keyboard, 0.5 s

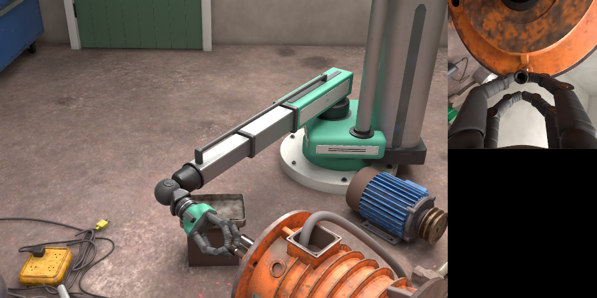R 5 887 1011, 67 18 -72, 58 -73 36, 16, tips 18 -17 146, 18 15 145, -18 4 143, -18 -6 143. Camera 1184, 0 51 86, 100 1 0

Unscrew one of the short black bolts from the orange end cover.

> d7 r4 w5 k20 q5 j20 thumb 0 -27 12 index 0 32 15 middle 0 27 16 ring 0 -27 16
